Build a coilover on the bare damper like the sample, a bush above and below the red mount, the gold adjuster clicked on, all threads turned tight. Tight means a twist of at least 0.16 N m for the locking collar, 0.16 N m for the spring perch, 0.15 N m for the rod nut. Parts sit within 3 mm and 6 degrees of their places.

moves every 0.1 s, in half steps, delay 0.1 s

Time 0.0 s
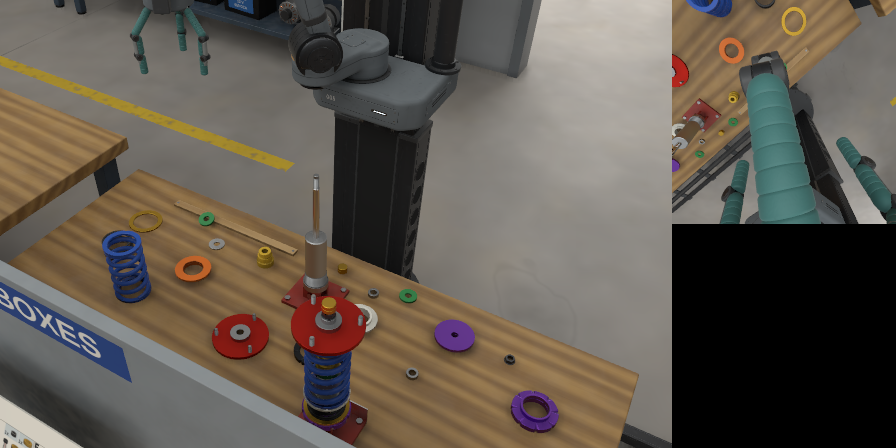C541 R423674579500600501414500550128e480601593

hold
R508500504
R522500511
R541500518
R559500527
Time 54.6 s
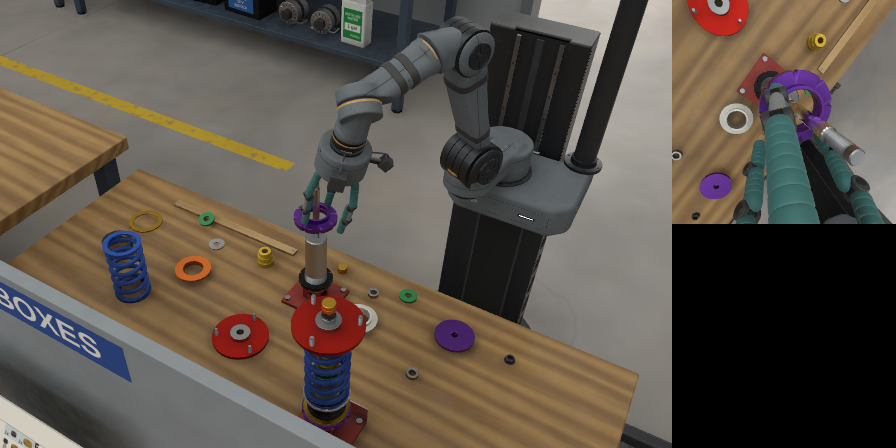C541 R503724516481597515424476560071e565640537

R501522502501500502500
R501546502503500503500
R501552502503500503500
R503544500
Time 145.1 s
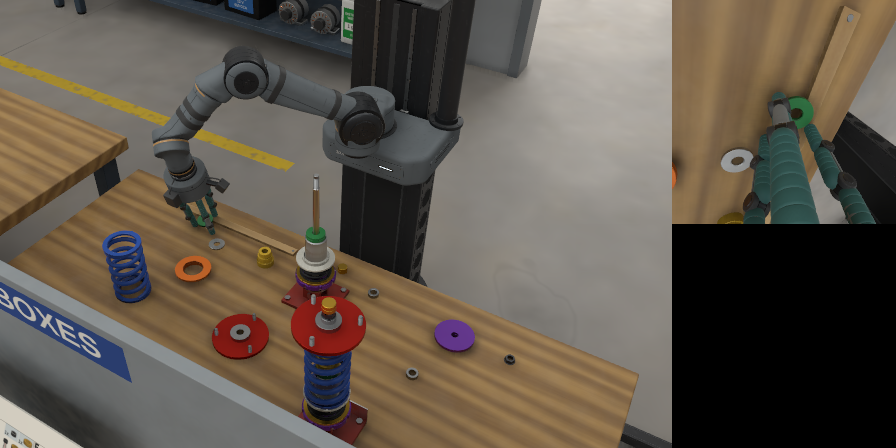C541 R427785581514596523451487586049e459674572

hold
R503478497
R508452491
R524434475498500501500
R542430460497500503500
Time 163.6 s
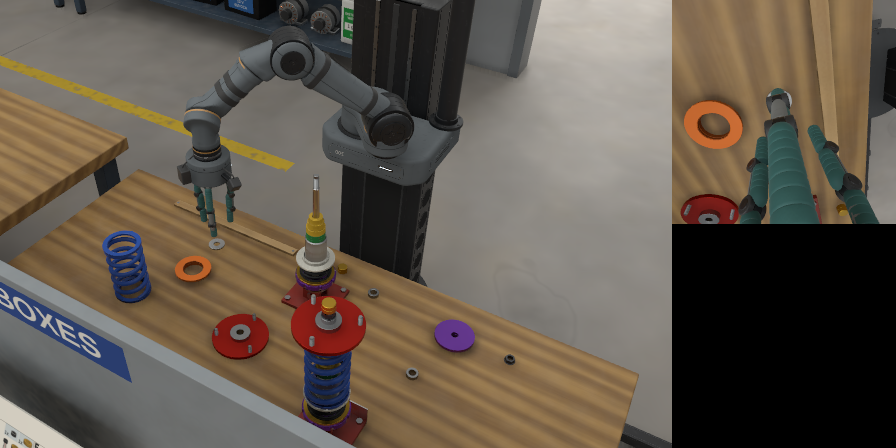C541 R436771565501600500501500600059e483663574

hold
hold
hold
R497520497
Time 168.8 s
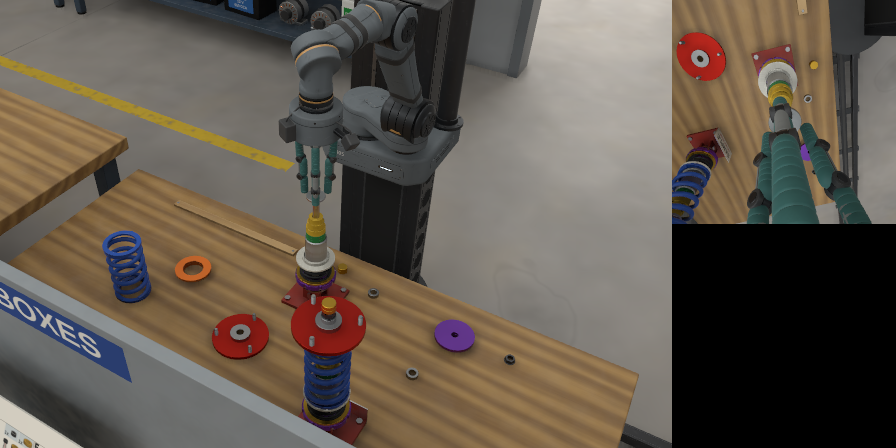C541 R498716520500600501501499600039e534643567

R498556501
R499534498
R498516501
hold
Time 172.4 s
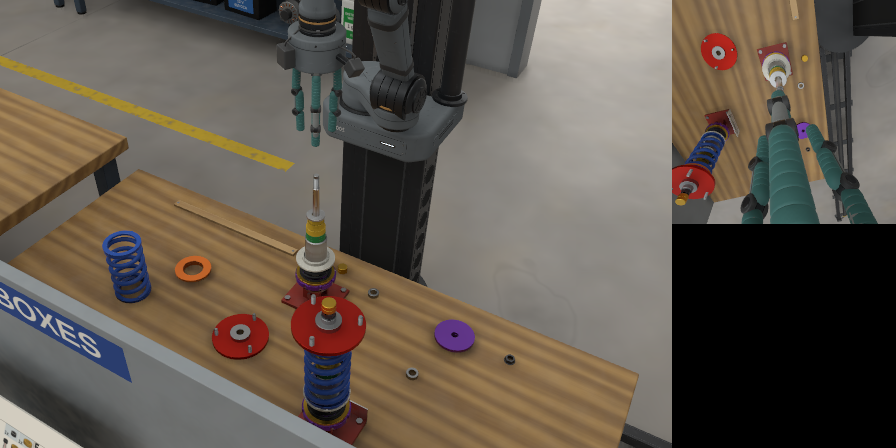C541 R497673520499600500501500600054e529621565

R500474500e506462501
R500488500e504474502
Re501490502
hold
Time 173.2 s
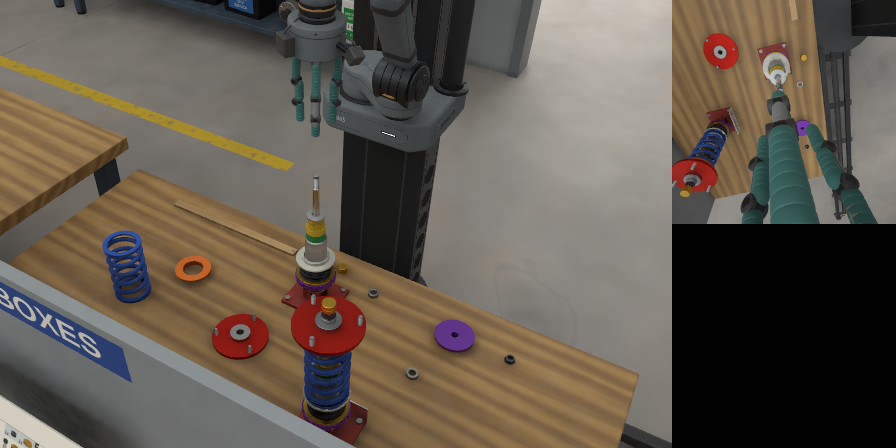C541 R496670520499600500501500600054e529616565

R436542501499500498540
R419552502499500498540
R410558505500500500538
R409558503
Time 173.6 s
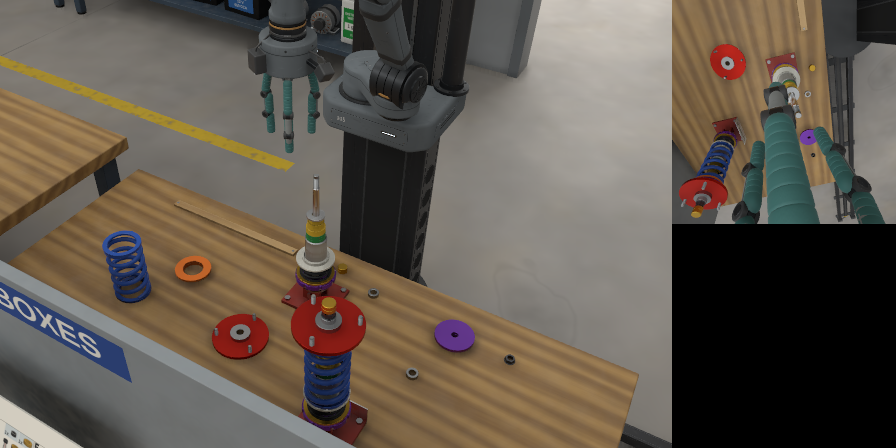C541 R481681521501600500501500600083e520619562

R409558503
R409558503
R409558503e438532481
R409558503e435538481
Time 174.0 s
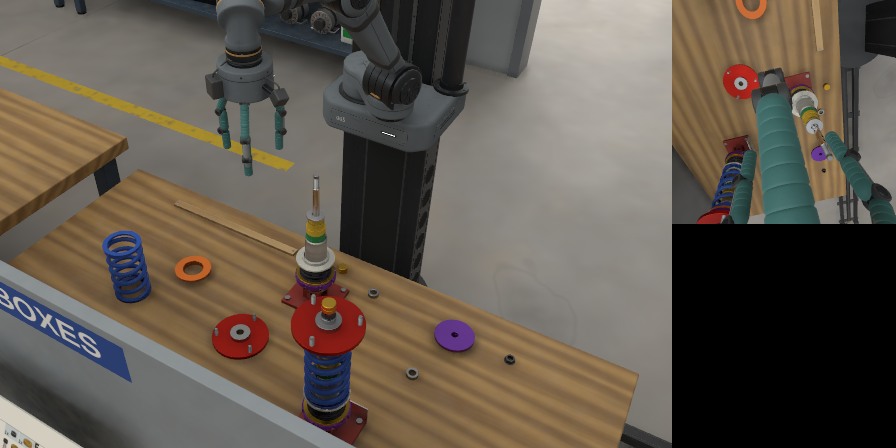C541 R461694522501600501501499600104e507624558

R409558503
R409558503
R408558501
R408558501
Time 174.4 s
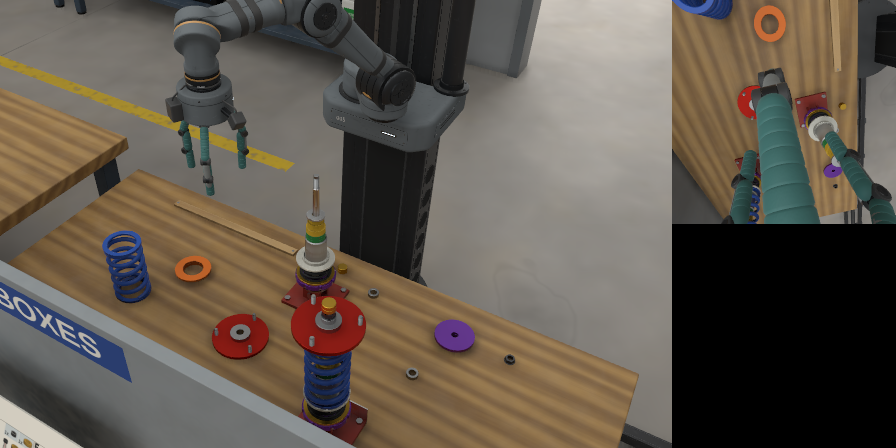C541 R442706522501600501501499600104e491633554

R409558503
R409558503
R409558503
R408560501
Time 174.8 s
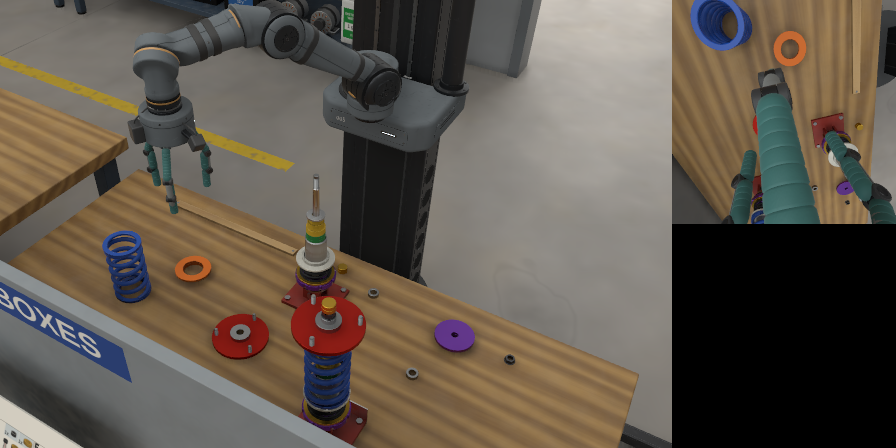C541 R423719523501600501501499600104e473644552

R408558501
R408558501
R408558501
R412556500
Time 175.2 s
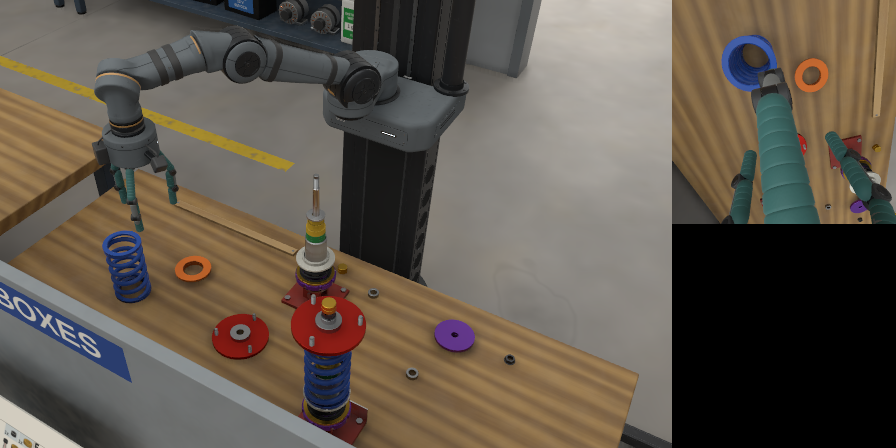C541 R404732524501600501501499600104e454658552

R428546500
R448532499
R472514497
hold
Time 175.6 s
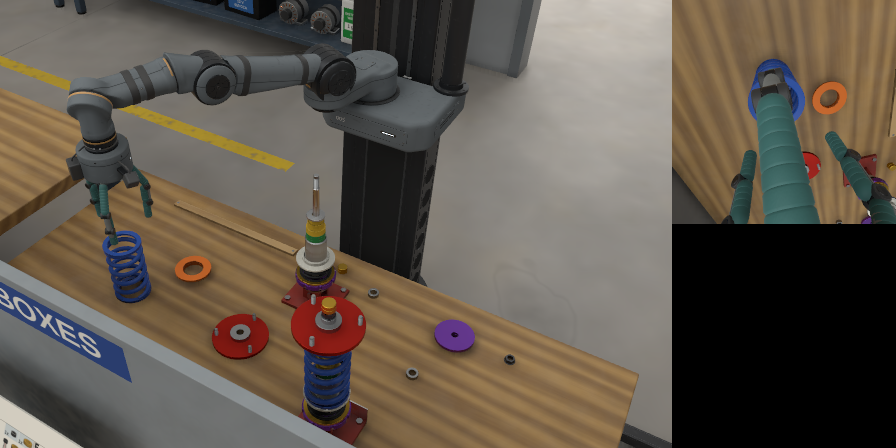C541 R393739525501600501501499600104e442669555

hold
hold
R497500500
hold
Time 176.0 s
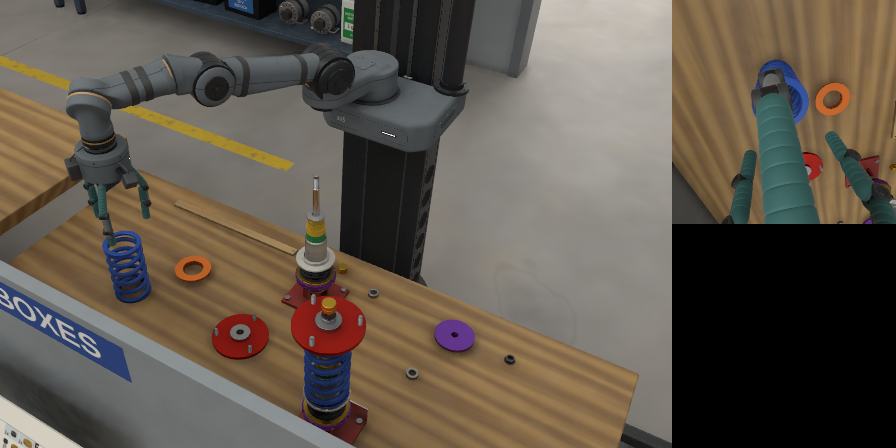C541 R392739524500600500501500600104e442669556

R497512500
R496534498
R494550499
R496556501
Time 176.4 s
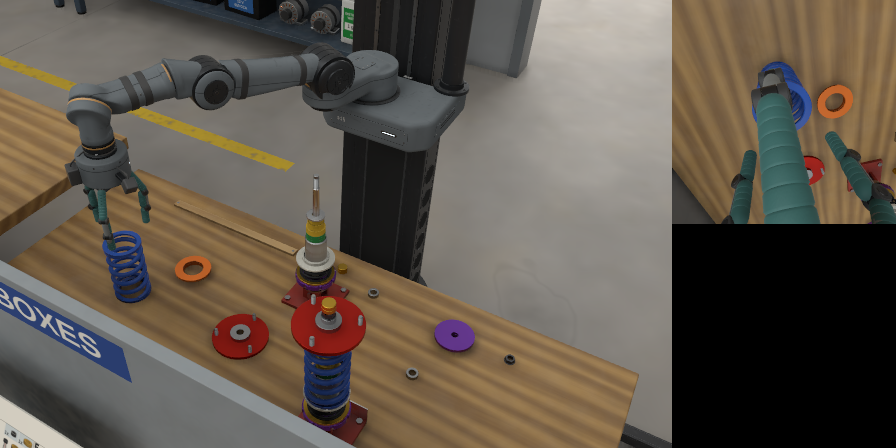C541 R392745524500600500500500600104e442673555

R497552500500500500472e499540496
R499546498
R497534500
hold
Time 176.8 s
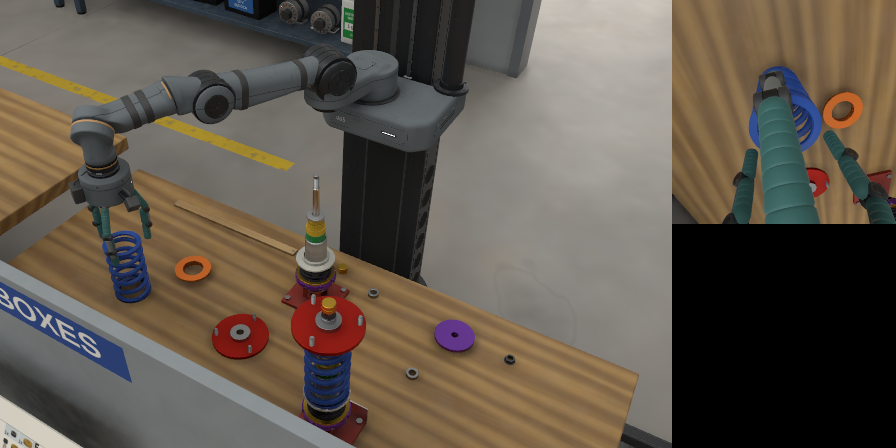C541 R391755524501600500501500600091e441680555

hold
hold
hold
hold
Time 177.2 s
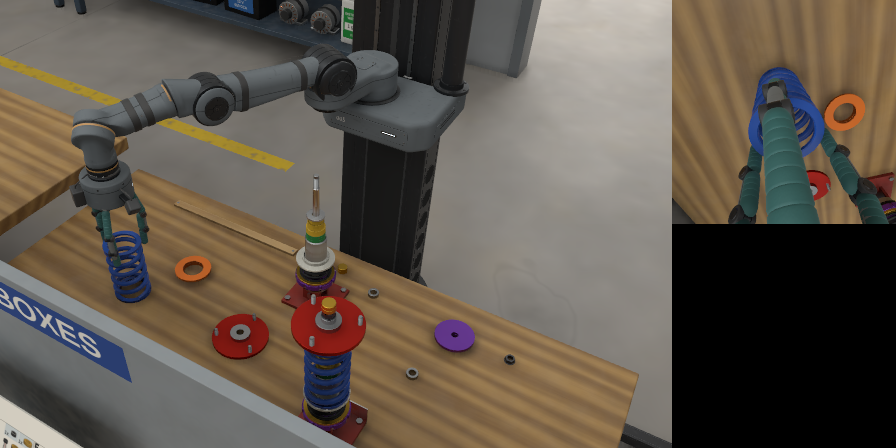C541 R391755524501600500501500600082e441680555

R503478500498500501504
R508454501
R531430500500500500500e533424493
R556416505e555400491
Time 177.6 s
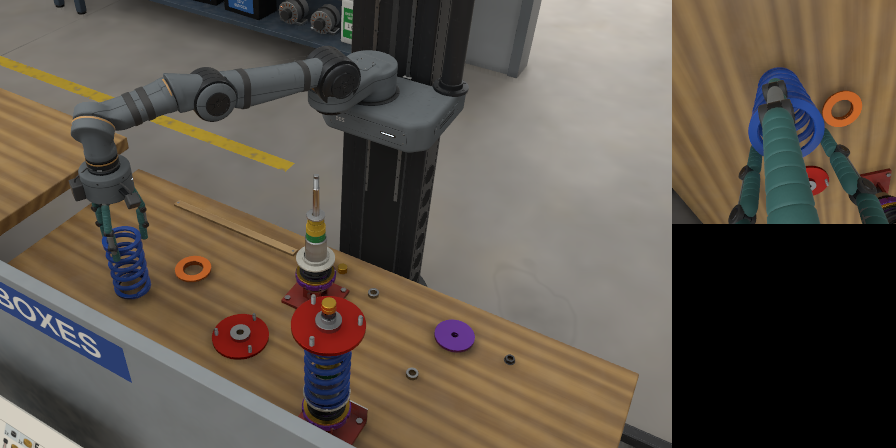C541 R394748524501600500501500600082e445672554

R570414506
R576414507501498502500
R579418507
R577418509502498499500
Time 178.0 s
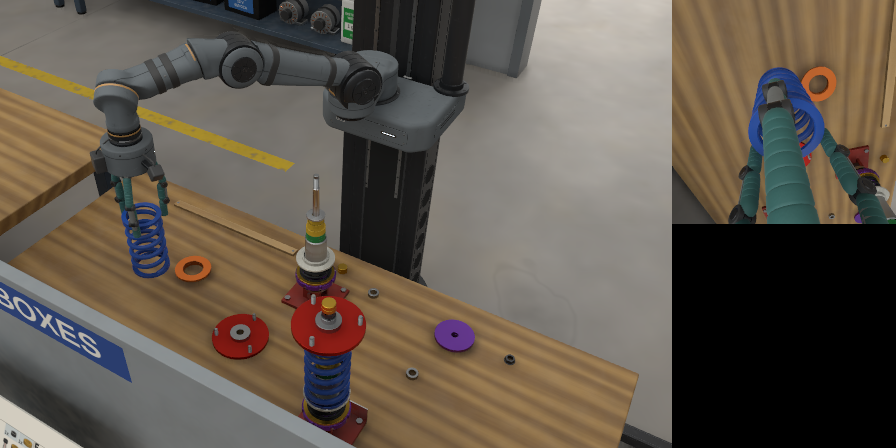C541 R409731525500600499500501600082e462653553

R578416506
R576416504
R579418504
R579420504502498499500
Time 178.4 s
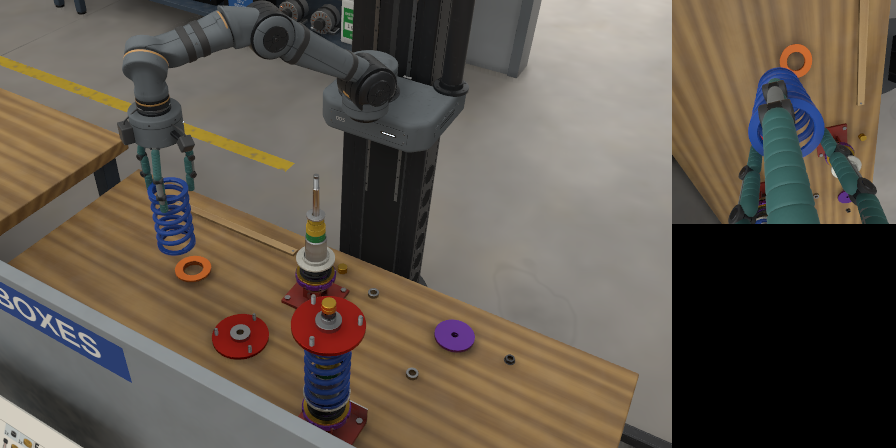C541 R425715526500600499499501600082e477638555

R579420504
R578420503
R579420502
R579420502500498500500
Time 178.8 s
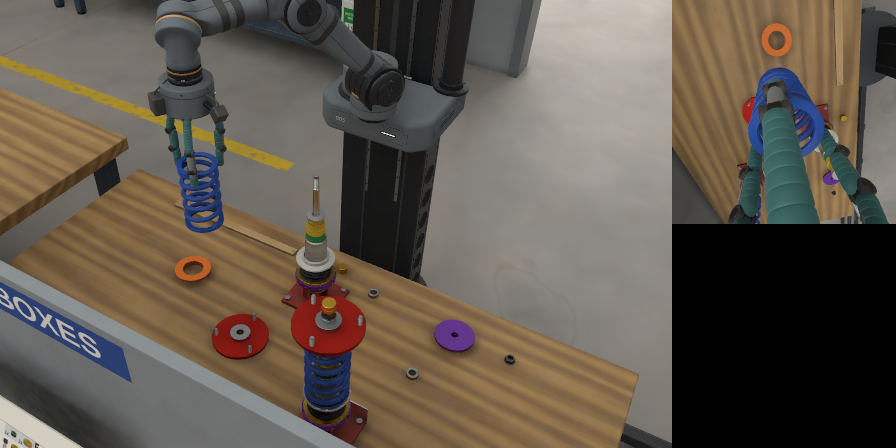C541 R442699527500600500498500600082e492628558

R579420502
R579422502
R581422503
R582424502499498498500
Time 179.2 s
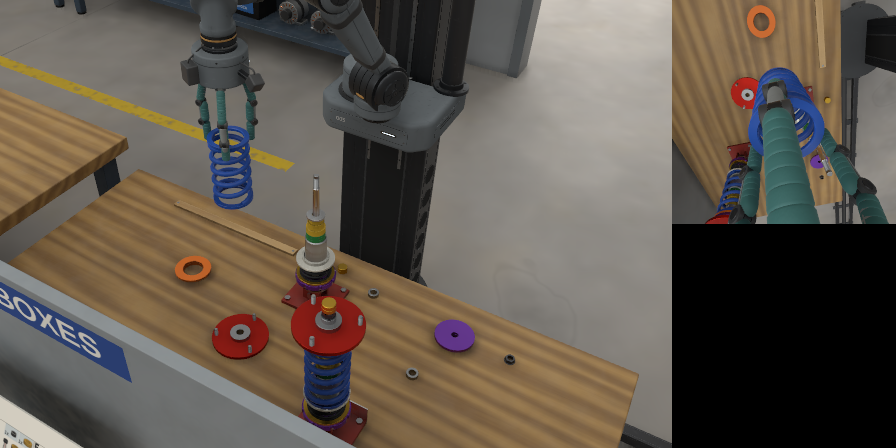C541 R459683527500600500497500600082e505620562

R584426501499496498500
R584428501500496500500
R585432502500496500500
R584438501499494498500
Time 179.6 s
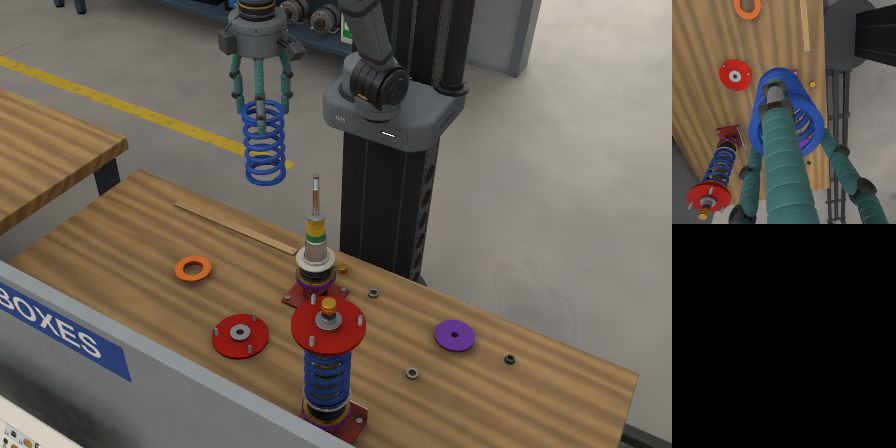C541 R476669527500600501494499600082e516616566

R571450501499494498500
R552466501499496498500e528496505
R528482500499498498500e518500500
Re504502499
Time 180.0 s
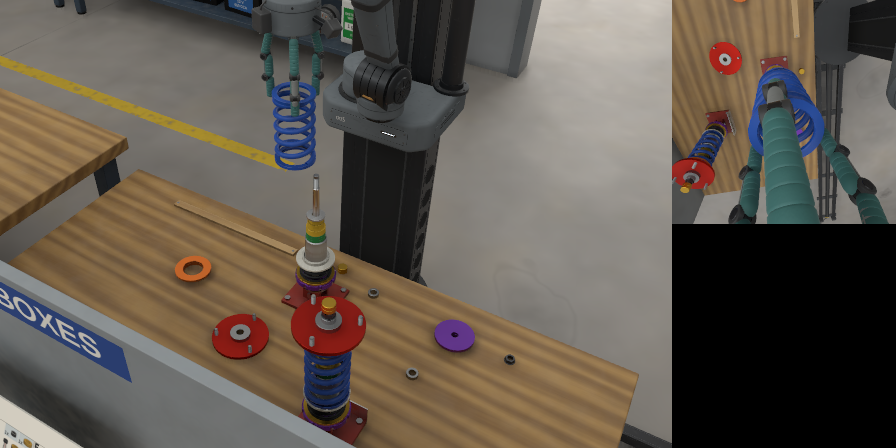C541 R488661527501600500491500600082e522614568

hold
hold
R520500486
R539508472
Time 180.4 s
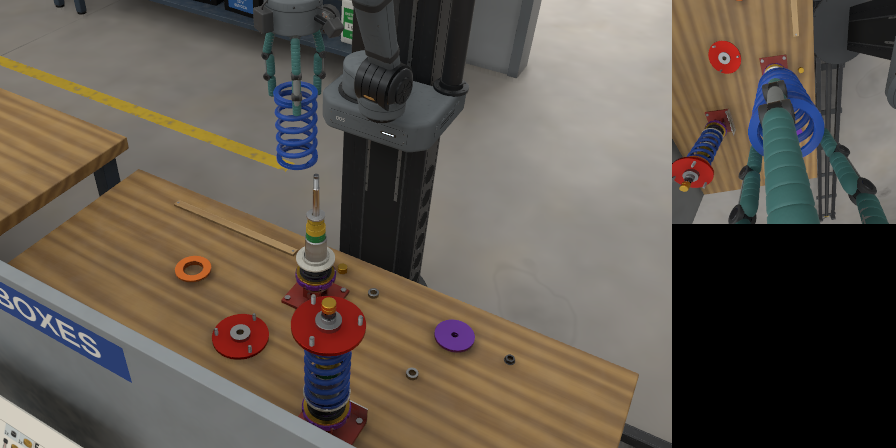C541 R489662526501600500491500600082e522615567

R550518466
R543528470
R523550484
R506574498
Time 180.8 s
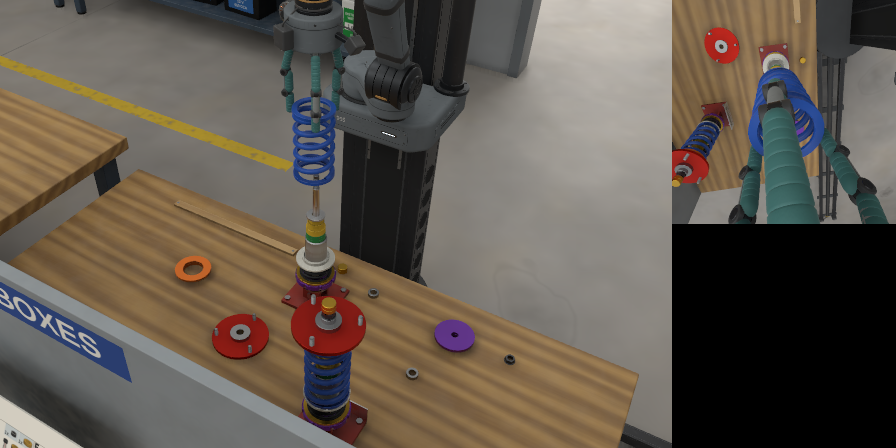C541 R497669520500600500491500600082e528615566

R501592504
R501602504
R501606502
R501604502
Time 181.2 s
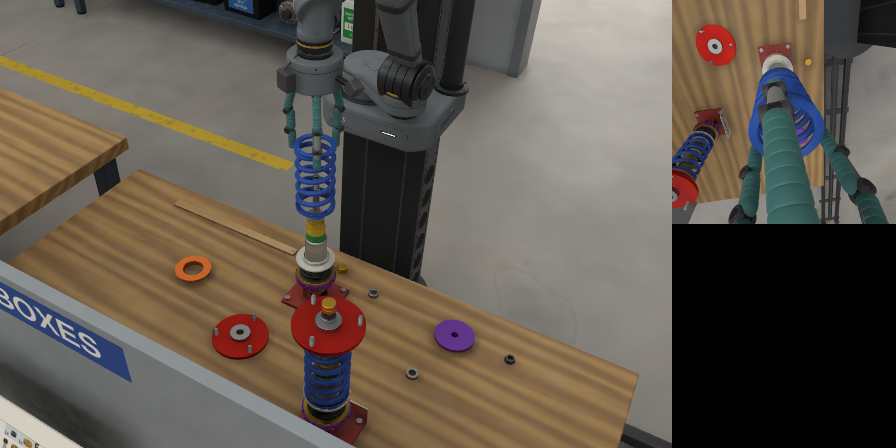C541 R497692520500600499491501600082e533616568

R500604503
R500600503
R500582503
R500560503
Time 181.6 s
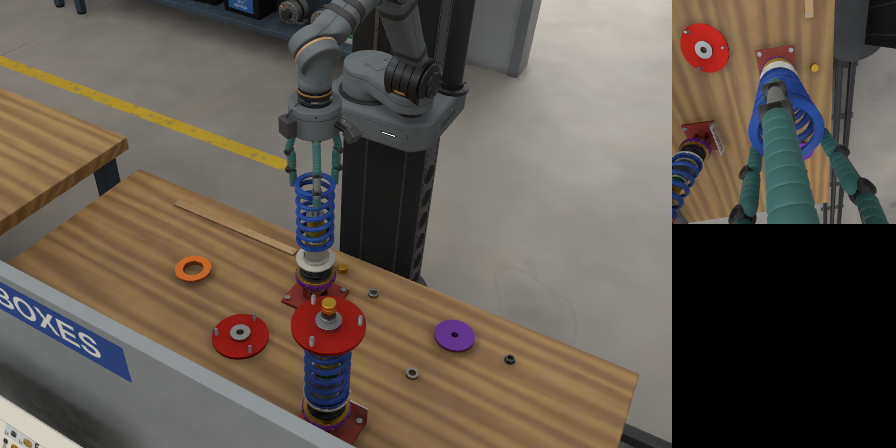C541 R497714520501600500491500600082e531619564

R498530501
hold
hold
hold
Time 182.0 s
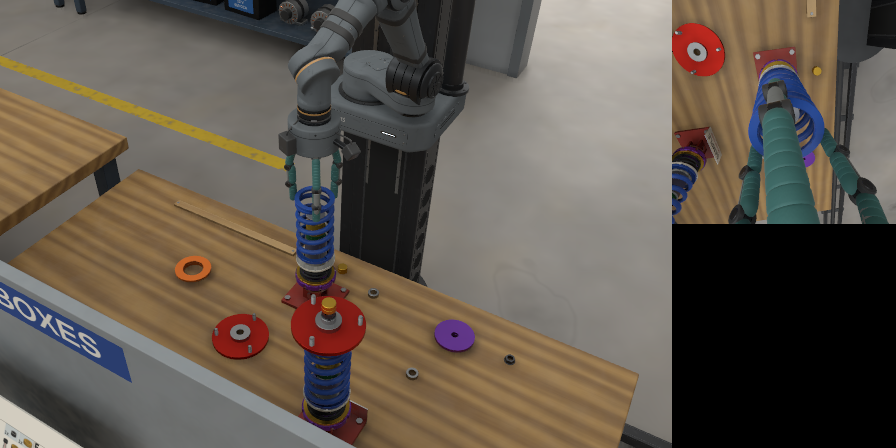C541 R497718520501600500491500600082e530620563

R501494502
hold
hold
R503494503
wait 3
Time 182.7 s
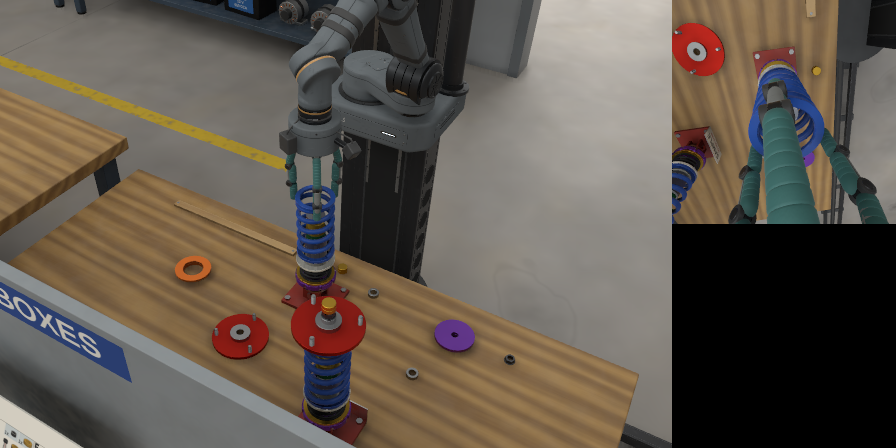C541 R497718521501600500491500600082e531620563

R501502502
R503510500
R503512500
R501508502
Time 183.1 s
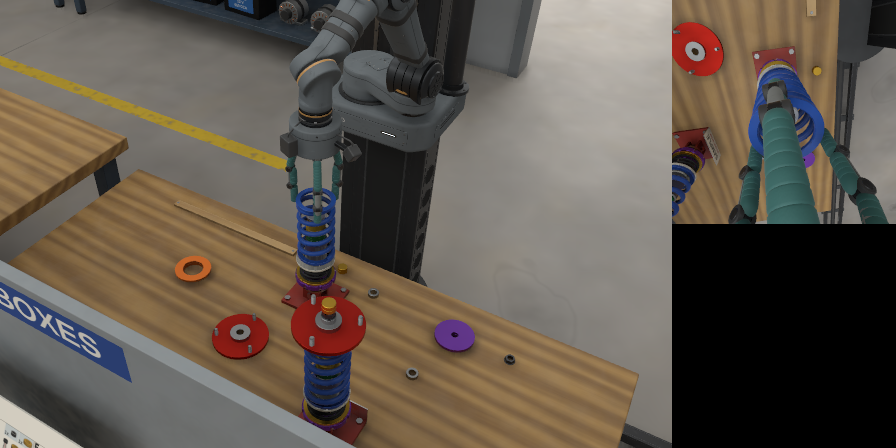C541 R498720520501600500491500600082e530621563

R500508503
R498514501
hold
hold
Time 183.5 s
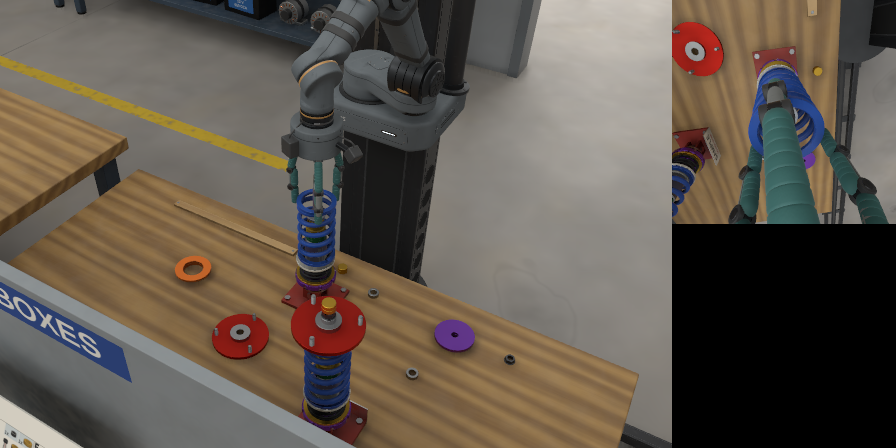C541 R498721521500600499491501600082e530621562

hold
hold
R503502503500500500515
hold
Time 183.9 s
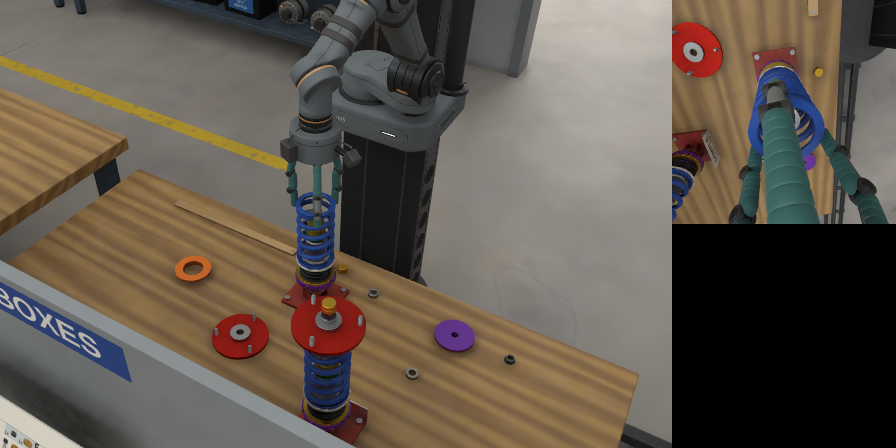C541 R498723521500600499491501600083e530621562

hold
hold
hold
hold
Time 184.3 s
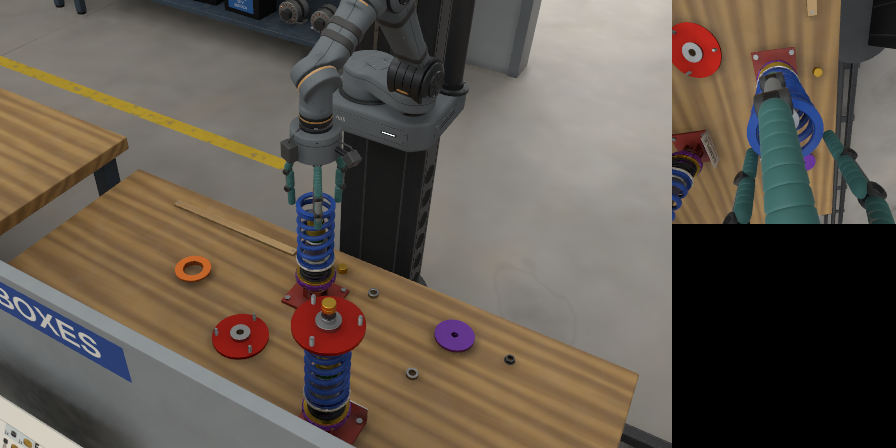C541 R498723521501600500491500600097e530621562

R499496498
R500478500
R498460501
R491458505
R478468511
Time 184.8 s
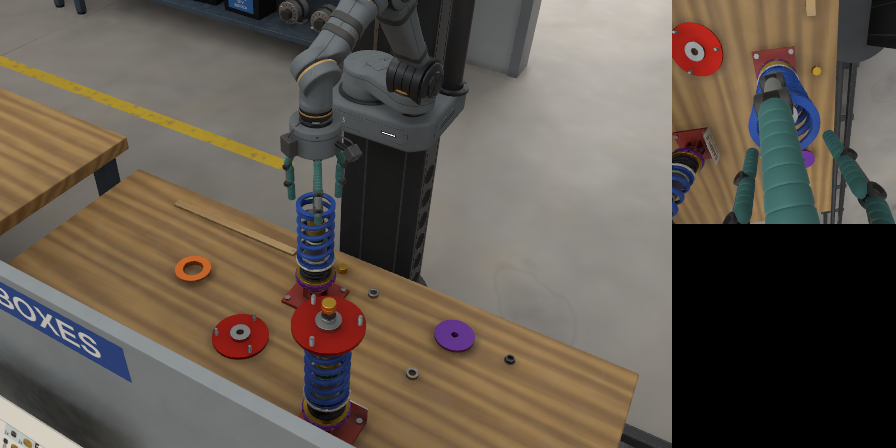C541 R497717521500600500491500600097e531619564

R451482520
R426496527500500500500
R412518529e448516494
R407540526
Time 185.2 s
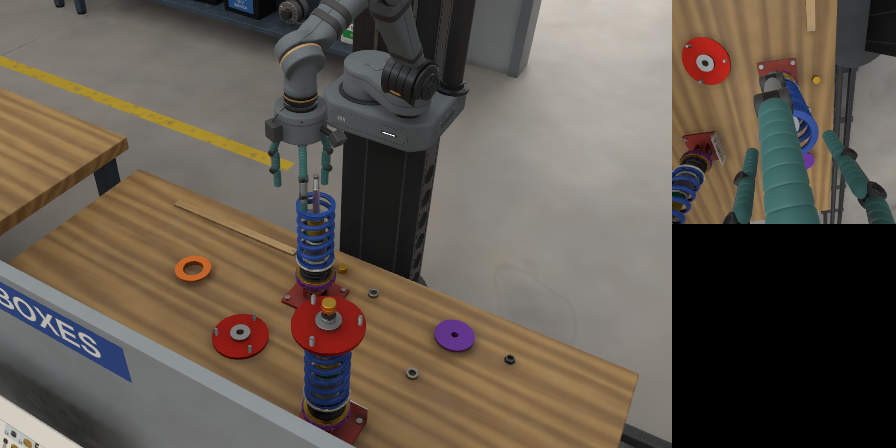C541 R486714525500600500491500600097e523620564

R413558520
R416568518501500502509
R420572517
R423574517
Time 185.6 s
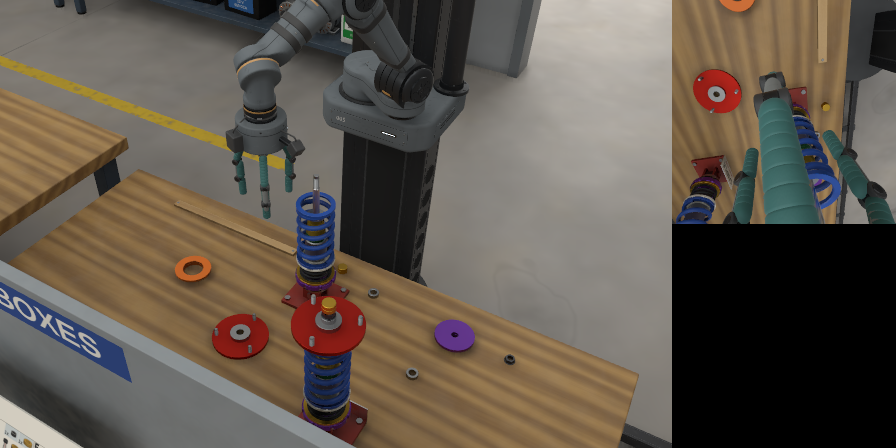C541 R467727530501600501491500600099e507627560

R425576516
R426578515
R426580515
R428580516
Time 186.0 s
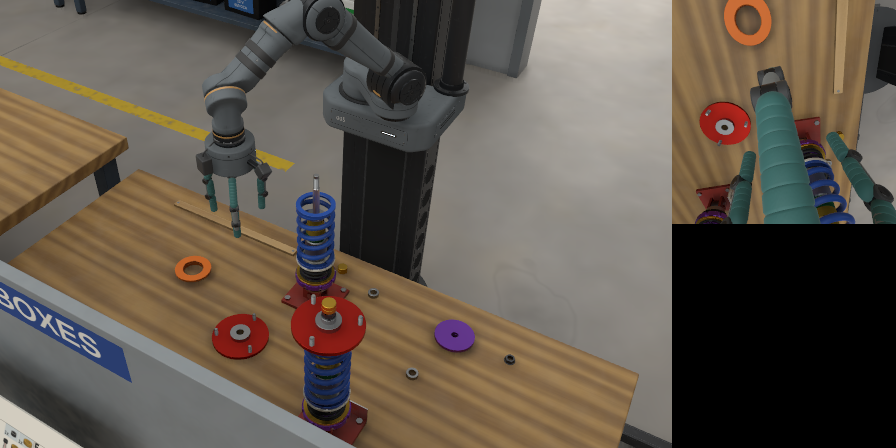C541 R451744534502600501491499600106e491638557

R428580516e432562497
R428580516e435566500
R428580516e433568501
R432576515e440568503
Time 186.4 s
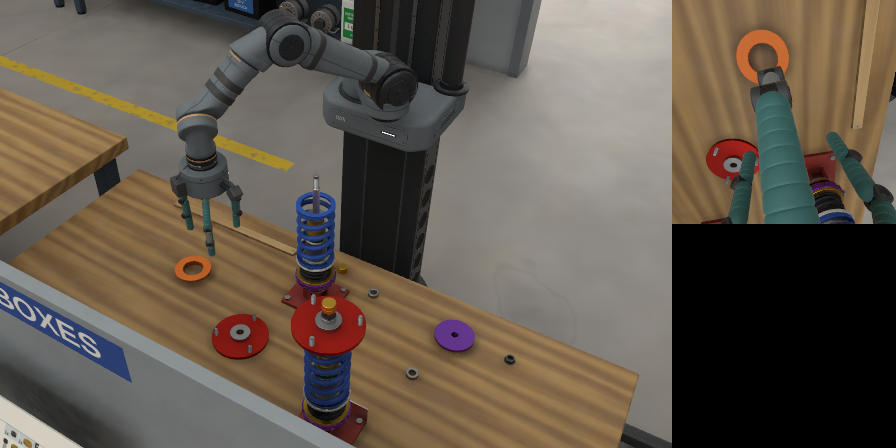C541 R436761538502600501491499600106e475652556

R442562512
R458546509
R477524504
hold
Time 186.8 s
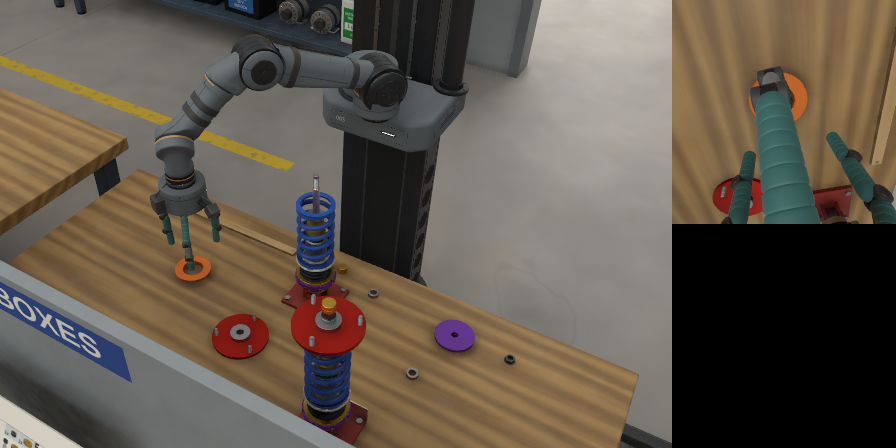C541 R425773540502600501491500600106e466662557

hold
hold
hold
hold
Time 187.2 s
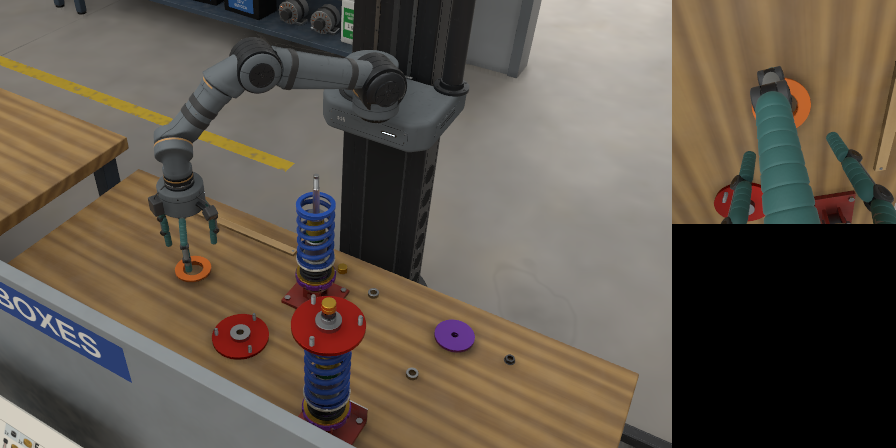C541 R424773540501600500491500600106e467662557

R500500497
R499502496
hold
R500500500
hold
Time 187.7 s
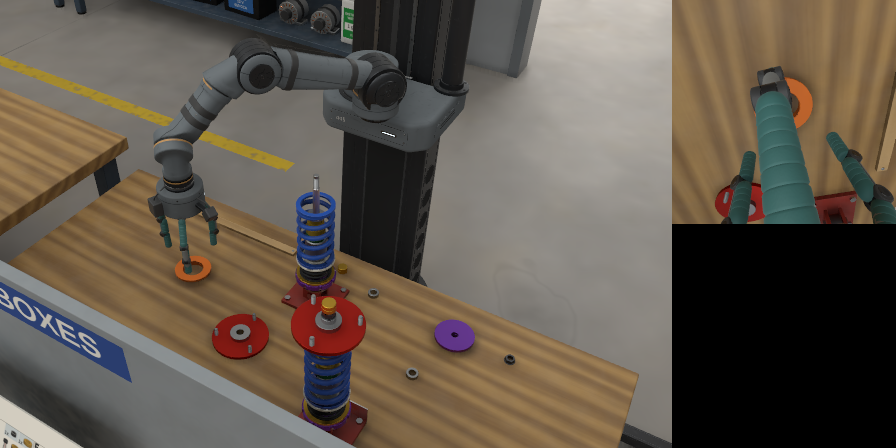C541 R424773540501600500491500600106e466662557

hold
R500516500
R498532501
R500542503
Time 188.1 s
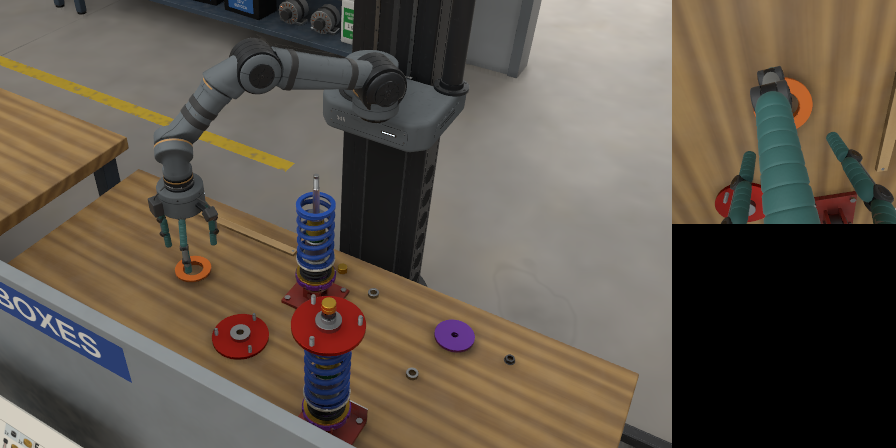C541 R425776540501600500491500600106e466664556

R500544503498500501476
R498540501
R500532500
R500518500
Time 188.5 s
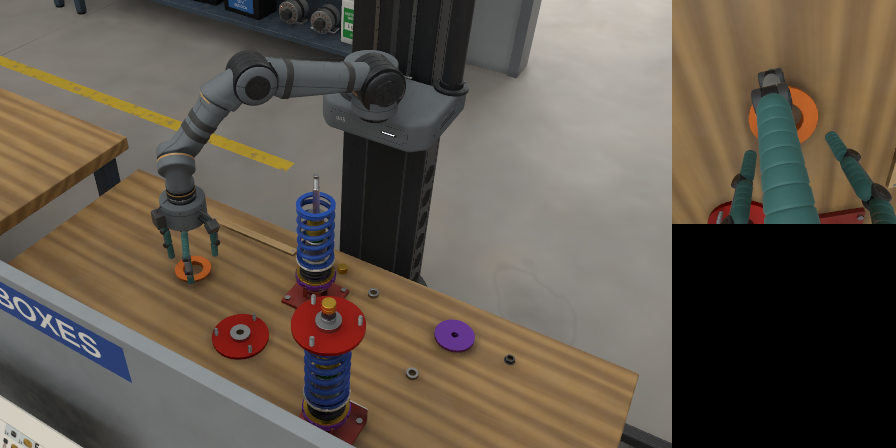C541 R424784540501600500490500600096e464670556

hold
hold
hold
R502478499500500500497
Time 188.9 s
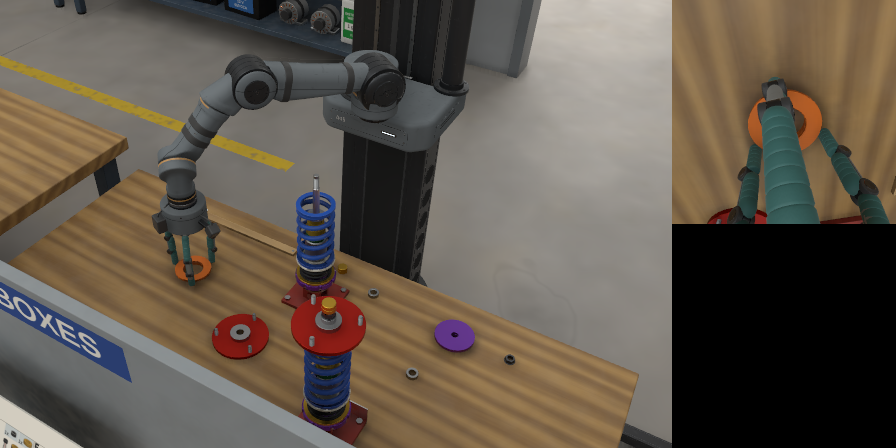C541 R424786540500600500490500600085e464671556

R509452498
R526430497
R545418491
R555412488
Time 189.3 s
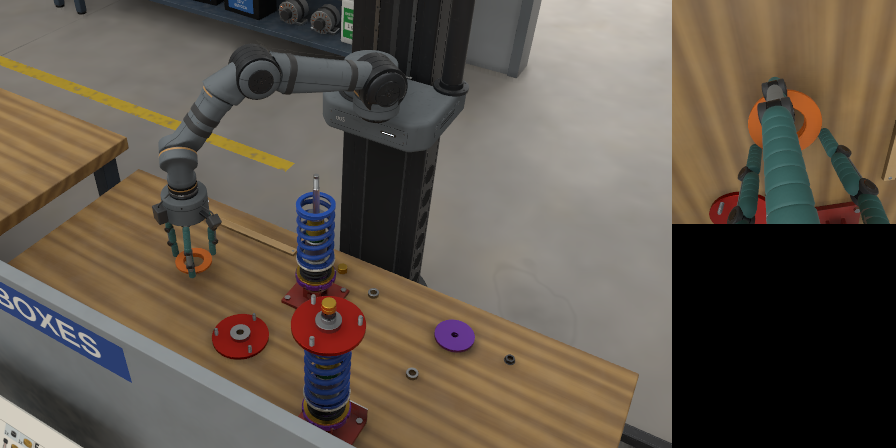C541 R428775540500600499491501600085e470659557

R558410488
R559408490
R559410490
R562410490
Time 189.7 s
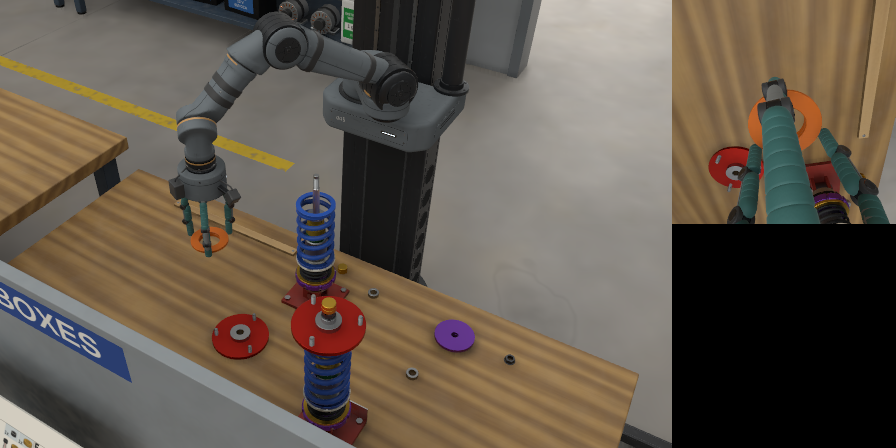C541 R440755537499600499490501600085e485643558

R561410489
R561410489
R561410489e567454512
R561412489
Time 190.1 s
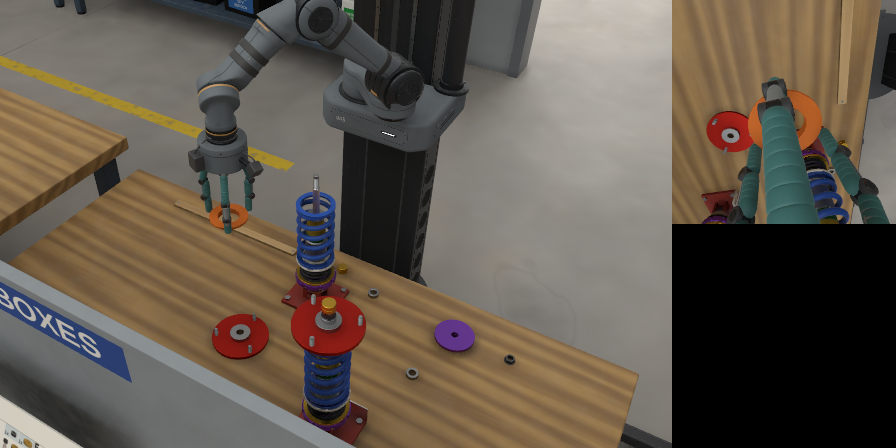C541 R453736535499600499491501600085e500630561

R561412489
R562414487
R565412488
R566414489
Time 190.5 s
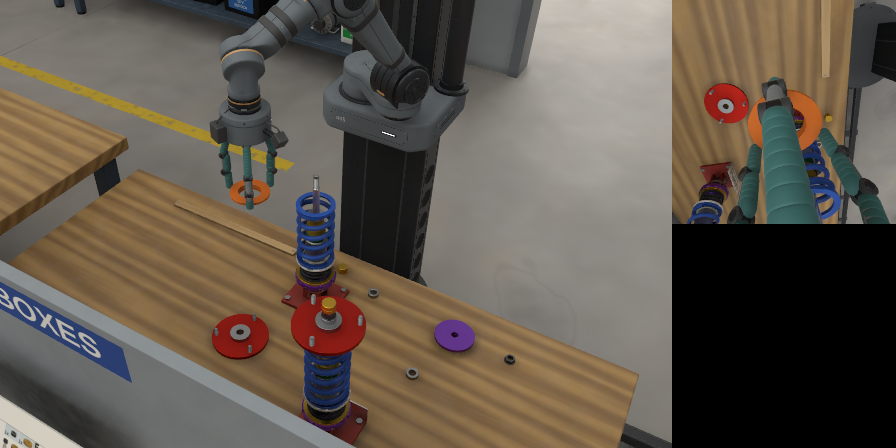C541 R466717532499600499491501600085e514621565

R568416488
R570420484
R570426484
R561446486
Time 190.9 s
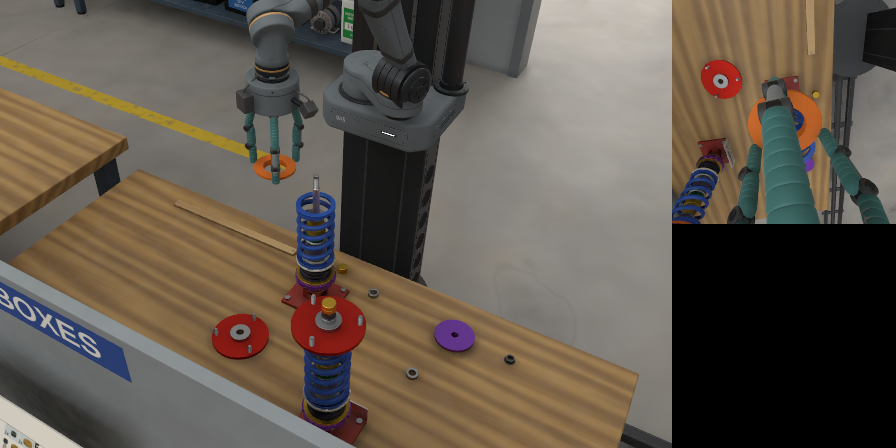C541 R480699529499600499491501600085e526616569

R548464489
R526484491
hold
hold
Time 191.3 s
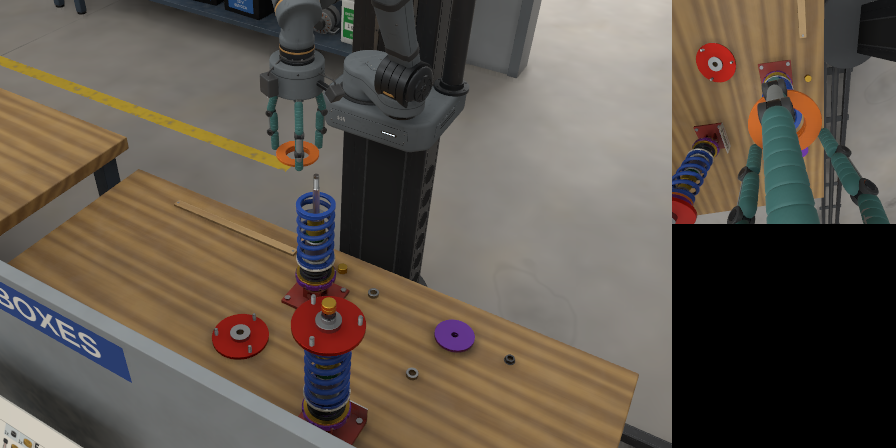C541 R489692527500600500491500600085e530615570

R498500501
hold
hold
R517504486
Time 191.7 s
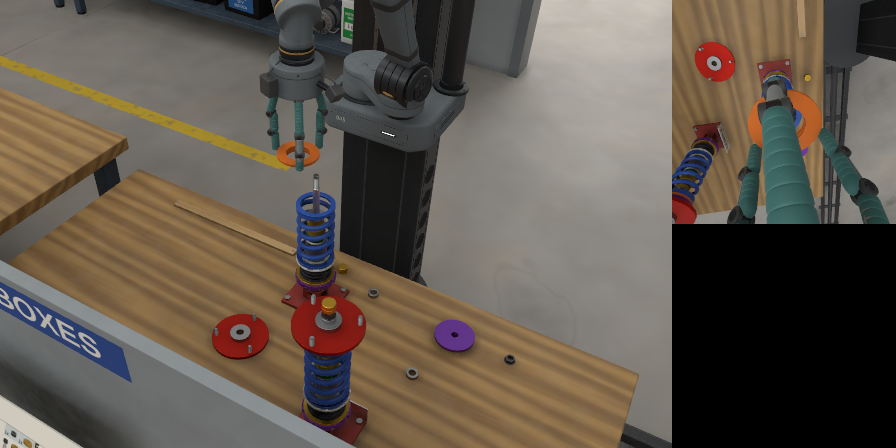C541 R489692527500600500491500600085e530615570

R534510475
R544516469
R541526471
R525544480
